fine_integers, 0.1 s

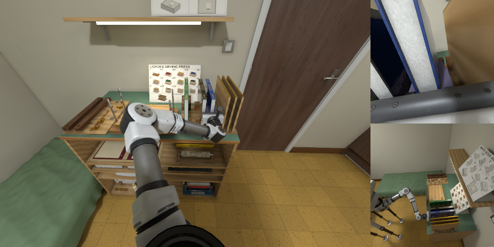R 916 -148 134, 100 -1 0, -1 -100 0, 24. Base. Head 0 39. Camera 256 0 552, 78 0 -63, 0 -100 0
91640,-14789,13398,22094,-41,22203,2394,0,0,0,-2,6798

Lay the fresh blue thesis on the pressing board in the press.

91540,-14688,14498,22112,-99,22216,0,-16,4,5,8,6803
